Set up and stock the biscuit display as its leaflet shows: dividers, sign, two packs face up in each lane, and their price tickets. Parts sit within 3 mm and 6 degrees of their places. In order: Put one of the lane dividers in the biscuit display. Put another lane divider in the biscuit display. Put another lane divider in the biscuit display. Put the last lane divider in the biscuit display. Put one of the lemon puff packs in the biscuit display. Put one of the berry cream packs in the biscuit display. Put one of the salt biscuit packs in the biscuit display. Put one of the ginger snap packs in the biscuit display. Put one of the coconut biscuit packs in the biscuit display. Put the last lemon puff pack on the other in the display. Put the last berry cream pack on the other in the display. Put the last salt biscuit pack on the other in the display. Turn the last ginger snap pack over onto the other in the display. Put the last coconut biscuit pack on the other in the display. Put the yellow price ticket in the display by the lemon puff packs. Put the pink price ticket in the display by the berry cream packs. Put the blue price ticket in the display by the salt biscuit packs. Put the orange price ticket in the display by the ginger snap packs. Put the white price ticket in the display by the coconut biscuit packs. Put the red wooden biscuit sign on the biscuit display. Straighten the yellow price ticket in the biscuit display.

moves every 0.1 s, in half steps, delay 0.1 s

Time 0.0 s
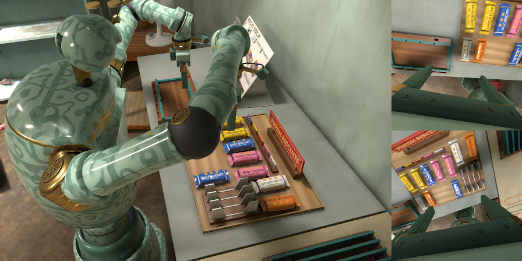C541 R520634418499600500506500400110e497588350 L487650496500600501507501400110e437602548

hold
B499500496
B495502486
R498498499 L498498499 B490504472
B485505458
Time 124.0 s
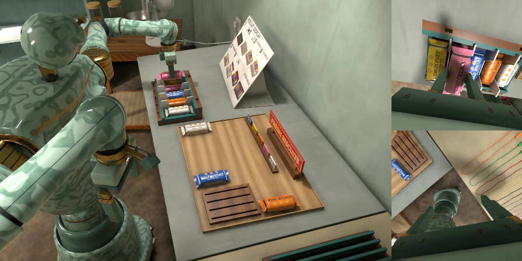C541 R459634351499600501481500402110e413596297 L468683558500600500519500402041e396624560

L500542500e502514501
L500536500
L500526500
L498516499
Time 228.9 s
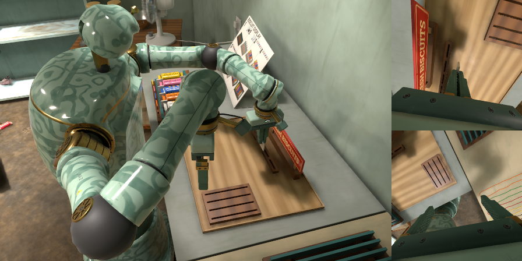C541 R502634370499600501496501400110e465596310 L550678440504600507402505481003e513628497

L388500539508500509500
L391500539510500507500
L395500537510500507500
L402500534507500508500
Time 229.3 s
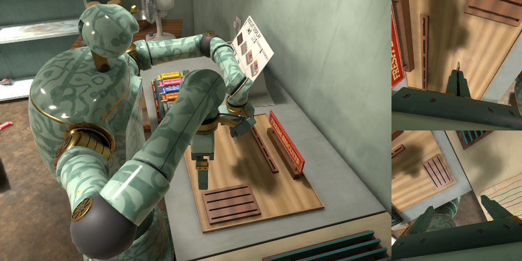C541 R502634370499600501496501400110e465596310 L528678448501599512402503481003e511623511

L420500527
L443500520502498504500
L470500510
L488500503502500501500
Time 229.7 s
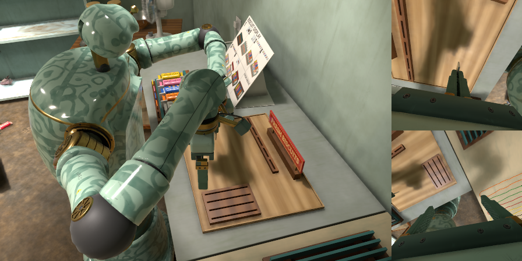C541 R502634370499600501496500400110e465596310 L513678453498599514402501481003e510619517

hold
hold
hold
B497503500
B491509500
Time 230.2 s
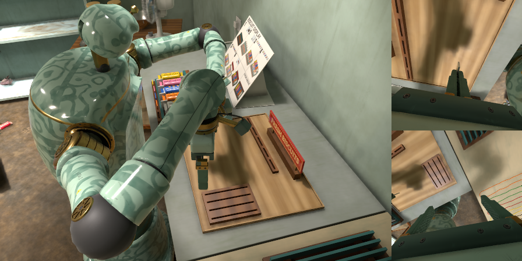C541 R502634370499600500496500400110e465596310 L512678453498599515402501481003e509618517

L498498503 B485516500
B480522500
B475527500
B470532500
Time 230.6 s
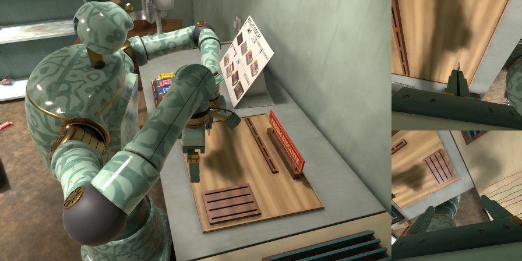C541 R496634377499600501496501400110e459596317 L506678460498599515402501481003e504618524

B467536500
B465538500
B463539500
B463539500
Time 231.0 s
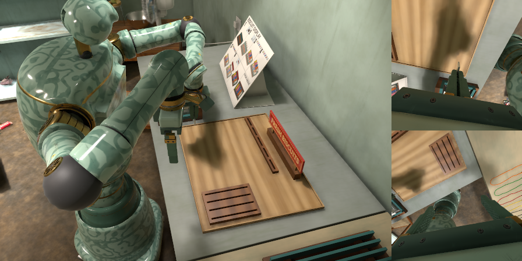C541 R483634393499600500496500400110e445596333 L493678476498599515402501481003e490618539

B465538500
B467536500
B470532500
B474528500
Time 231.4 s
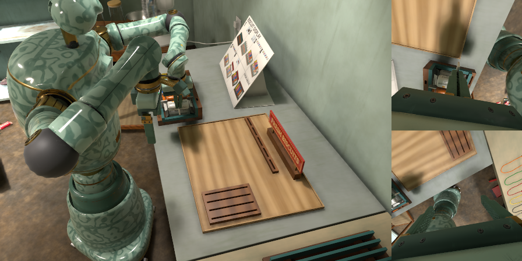C541 R468634410499600500496500400110e431596350 L478678493498599515402501481003e475618557

B479522500
B484517500
B491510500
hold
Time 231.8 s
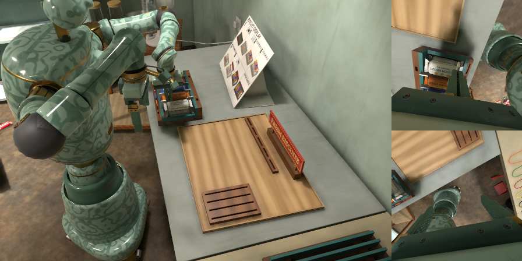C541 R459634421499600500496500400110e422596360 L469678503498599515402501481003e466618567

hold
hold
hold
hold
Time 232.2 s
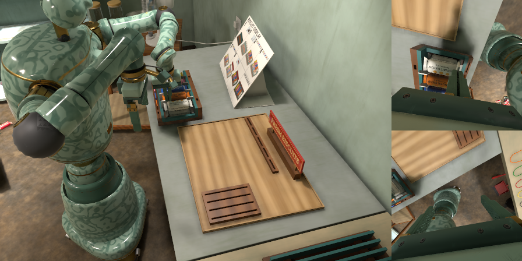C541 R458634421499600501496500400110e421596361 L469678504498599515402501481003e466618568

hold
hold
hold
hold
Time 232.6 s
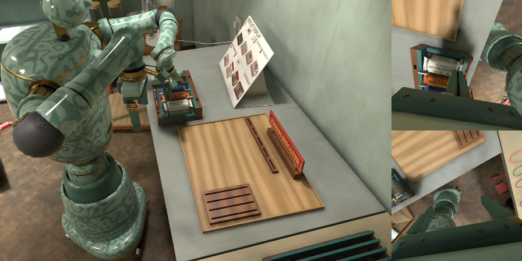C541 R458634421499600500496500400110e421596361 L468678504498599515402501481003e466618568

L481500508
L461500516502500501500
L446502522503500502500
L442504524503500502500
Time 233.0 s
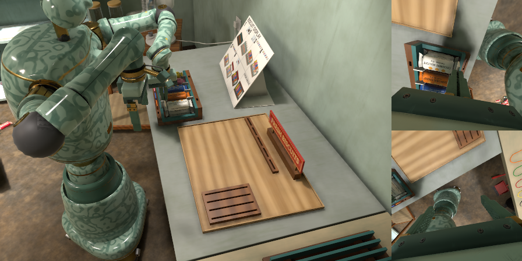C541 R458634421499600500496500400110e421596361 L463678506498599515402501481003e465618569

L453508520503500502500
L468512513
L482508507
L493502502
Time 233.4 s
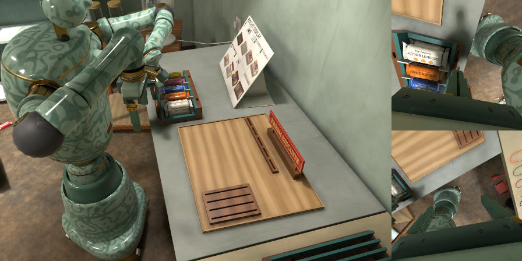C541 R458634421499600500496500400110e421596361 L454680510497599517402500481003e464617572

hold
hold
L505516494
L510532490501500498500
L508542493e506540492
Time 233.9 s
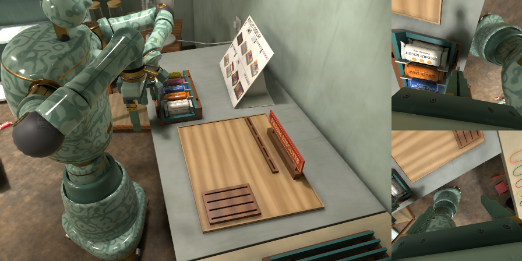C541 R458634421499600500496500400110e421596361 L454682510496598517402500481003e465618571

L502544497
L500536500
L499524502
L500512500
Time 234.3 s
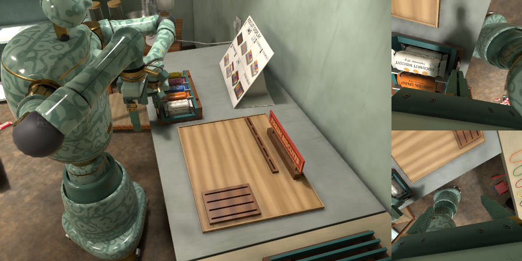C541 R458634421499600500496500400110e421596361 L455691509497598518402500481003e466626570

hold
hold
hold
L498502499
L498506499
